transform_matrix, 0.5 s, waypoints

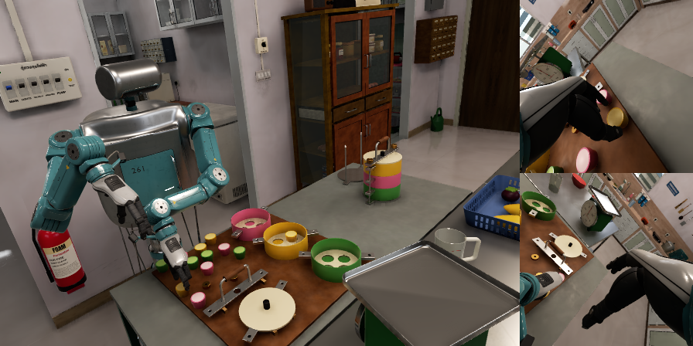R 561 -141 302, 0 0 -100, 94 35 -1, 96, tips 15 -12 123, 21 106 124, 4 106 125. L 532 -57 59, 0 0 -100, -98 -18 0, 33, tips 15 -14 124, 15 -80 125, 6 -44 74. Base. Camera 1383 -194 714, -82 43 -38, 50 86 -11
right matrix: -0.346 0.938 -0.004 0.561 0.938 0.346 -0.004 -0.141 -0.002 -0.005 -1.000 0.302; gripper: 0.096; thumb: 0.015 -0.012 0.123; index: 0.021 0.106 0.124; middle: 0.004 0.106 0.125
left matrix: 0.176 -0.984 -0.003 0.532 -0.984 -0.176 0.003 -0.057 -0.003 0.002 -1.000 0.059; gripper: 0.033; thumb: 0.015 -0.014 0.124; index: 0.015 -0.080 0.125; middle: 0.006 -0.044 0.074
base: 0.000 0.000 0.000

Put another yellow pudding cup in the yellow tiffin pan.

right matrix: -0.346 0.938 -0.004 0.561 0.938 0.346 -0.004 -0.141 -0.002 -0.005 -1.000 0.301
left matrix: 0.174 -0.985 -0.004 0.532 -0.985 -0.174 -0.001 -0.057 0.000 0.004 -1.000 0.046; gripper: 0.026; thumb: 0.015 -0.019 0.124; index: 0.015 -0.075 0.125; middle: 0.006 -0.044 0.073
